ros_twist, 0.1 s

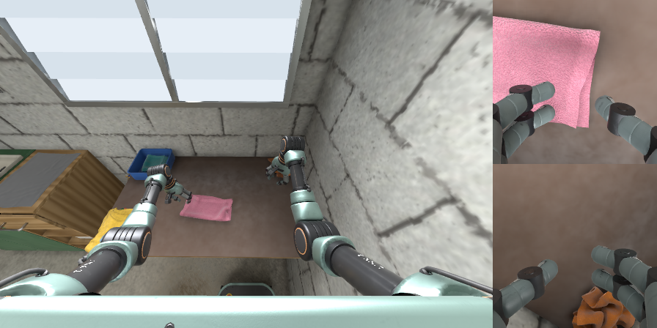R 579 -136 207, 4 14 -99, 71 69 12, 30, tips 0 -24 145, 12 23 146, -12 23 146. L 541 333 71, -1 -14 -99, 7 99 -14, 36, tips 0 27 145, 12 -26 147, -12 -26 147. Base. Head 0 50. Camera 132 1 858, 64 0 -77, 0 -100 0

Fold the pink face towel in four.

right_twist: {linear: {x: 0.000, y: 0.000, z: 0.000}, angular: {x: 0.00, y: 0.00, z: 0.00}}
right_gripper: {position: 0.030}
right_thumb: {thumb_x: 0.000, thumb_y: 0.000, thumb_z: 0.000}
right_index: {index_x: 0.000, index_y: 0.000, index_z: 0.000}
right_middle: {middle_x: 0.000, middle_y: 0.000, middle_z: 0.000}
left_twist: {linear: {x: -0.026, y: -0.007, z: -0.104}, angular: {x: 0.00, y: -0.08, z: -0.18}}
left_gripper: {position: 0.037}
left_thumb: {thumb_x: 0.000, thumb_y: 0.009, thumb_z: 0.000}
left_index: {index_x: 0.000, index_y: 0.000, index_z: 0.000}
left_middle: {middle_x: 0.000, middle_y: 0.000, middle_z: 0.000}
cmd_vel: {linear: {x: 0.000, y: 0.000}, angular: {z: 0.00}}
head: {pan: 0.00, tilt: 0.00}
